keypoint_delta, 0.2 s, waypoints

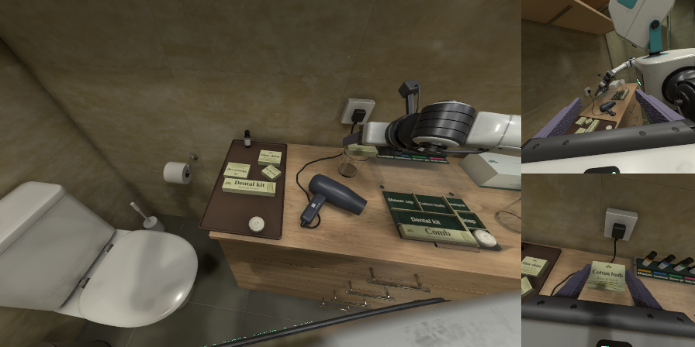R 307 335 435, 8 68 73, 99 0 -11, 81. L -282 105 54, 94 7 34, 34 9 -94, 128. Base. Camera 488, 0 74 67, 100 0 0

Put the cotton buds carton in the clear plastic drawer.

R602508450502501498493501501 L500500500501500501500499500 B500500500
